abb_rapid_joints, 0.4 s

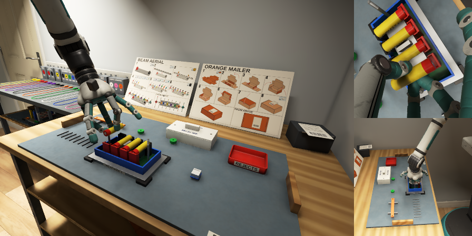R joints -16 46 97 -32 57 -40, 570 36 103, -10 -49 -87, 18 85 -50, 12, tips 0 -15 145, 87 -28 146, 7 12 145, -7 12 145, -90 -29 145. Torso joints 796. Base. Camera 166 -254 338, 90 21 -38, 25 -97 5
MoveAbsJ [-16.4,46.0,96.8,-31.7,56.8,-39.7], vmax, fine, tool0;
g_MoveTo 12.5;
Set_thumb [0.0,-15.4,145.4];
Set_index [87.1,-28.3,145.7];
Set_middle [6.8,12.0,144.8];
Set_ring [-6.6,11.8,145.2];
Set_little [-89.6,-29.3,145.0];
Set_torso [796.1];
Set_base [0.0,0.0,0.0];

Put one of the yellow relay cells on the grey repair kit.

MoveAbsJ [-16.5,40.7,98.2,-29.5,59.1,-42.3], vmax, fine, tool0;
g_MoveTo 0.0;
Set_thumb [0.0,-1.0,136.9];
Set_index [87.6,-28.2,145.8];
Set_middle [8.4,-0.6,139.3];
Set_ring [-9.8,-2.1,139.8];
Set_little [-87.4,-28.6,145.7];
